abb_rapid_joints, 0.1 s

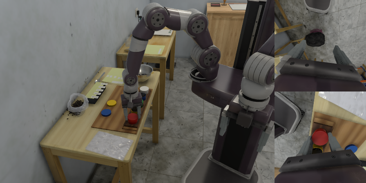R joints 41 26 39 99 0 17 90, 316 -412 52, 0 0 -100, 76 -65 0, 52. L joints -16 3 25 96 0 56 16, 404 90 280, 0 0 -100, 0 100 0, 94. Torso joints 620. Base. Camera 934 162 755, -63 -55 -55, -63 77 -4
T_ROB_R: MoveAbsJ [41.1,25.5,38.8,98.7,0.0,17.0,89.6], vmax, fine, tool0;
T_ROB_R: g_MoveTo 52.4;
T_ROB_L: MoveAbsJ [-16.0,3.0,25.0,95.9,0.0,56.2,16.0], vmax, fine, tool0;
T_ROB_L: g_MoveTo 94.0;
Set_torso [620.3];
Set_base [0.0,0.0,0.0];

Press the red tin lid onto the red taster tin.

T_ROB_R: MoveAbsJ [41.0,25.9,38.8,98.4,0.1,17.1,89.6], vmax, fine, tool0;
T_ROB_R: g_MoveTo 42.4;
Set_base [-0.1,-0.2,0.0];
